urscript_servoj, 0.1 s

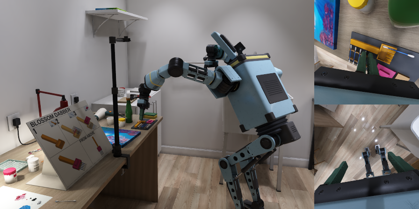R joints 142 4 -71 99 -67 106 -79, 363 43 298, 0 0 -100, 0 -100 0, 110. L joints -15 127 6 78 107 -68 39, 455 647 52, -24 35 -91, 52 -74 -42, 6. Torso joints 310. Base. Camera -957 1633 556, 76 -61 -23, -62 -78 -1
servoj([2.4811, 0.0767, -1.2402, 1.7324, -1.1752, 1.8480, -1.3741]) # right
rq_move(0) # right
servoj([-0.2639, 2.2140, 0.1034, 1.3534, 1.8751, -1.1838, 0.6780]) # left
rq_move(241) # left
set_torso([0.310])
set_base([0.000, 0.000, 0.0000])

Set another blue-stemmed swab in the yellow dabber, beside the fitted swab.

servoj([-0.1972, 2.1861, 0.0395, 1.4581, 1.8279, -1.1530, 0.7381]) # left
rq_move(236) # left
set_base([0.000, 0.000, 0.0002])
